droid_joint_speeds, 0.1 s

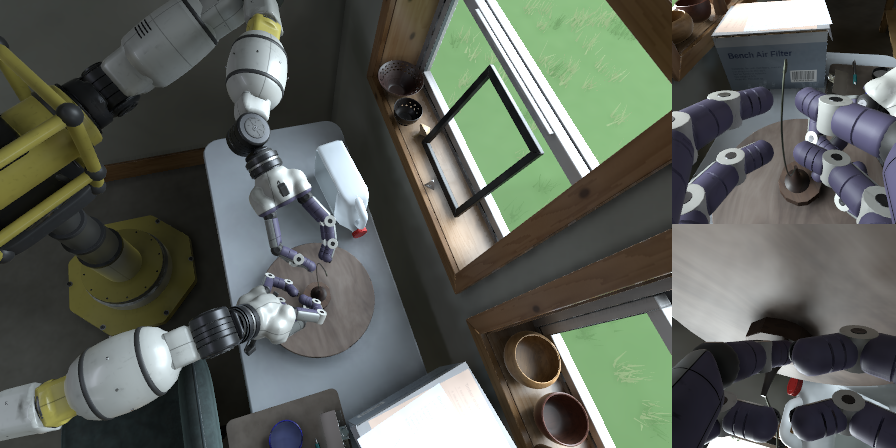R joints 98 0 -93 66 -76 48 54, 822 311 82, 19 65 -74, -96 -5 -29, 0, tips 0 0 235, 29 18 173, -29 18 173, -29 -18 173. L joints -33 115 44 128 -131 39 -26, 792 374 272, 88 -25 -40, -31 -94 -11, 20, tips 30 22 234, 29 -23 235, -29 -23 235, -29 23 234. Torso joints 395. Camera 968 120 1177, -20 36 -91, 76 65 9

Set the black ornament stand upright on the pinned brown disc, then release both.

[0.01, 0.00, 0.00, 0.01, 0.00, 0.00, 0.01, 1.00, 0.000, 0.000, 0.000, 0.000, 0.000, 0.000, 0.000, 0.000, 0.000, 0.000, 0.000, 0.000, 0.27, -0.32, 0.06, 0.24, 0.36, 0.23, -0.38, 0.90, 0.000, 0.000, 0.000, 0.000, 0.000, 0.000, 0.000, 0.000, 0.000, 0.000, 0.000, 0.000, -0.004]
